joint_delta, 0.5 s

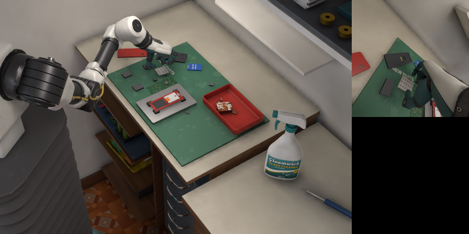R joints 36 -9 59 -41 -77 50, 594 -241 921, -11 -11 -99, 70 -71 0, 27, tips 16 18 107, 16 76 108, 7 44 74, -10 40 66, -21 39 59. Torso joints 442. Base. Camera -716 -800 2172, 64 25 -73, 35 -94 -1

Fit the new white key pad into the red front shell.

R508499446479512532501t500500500i500500500m500500500r500500500l501500499 B500500500
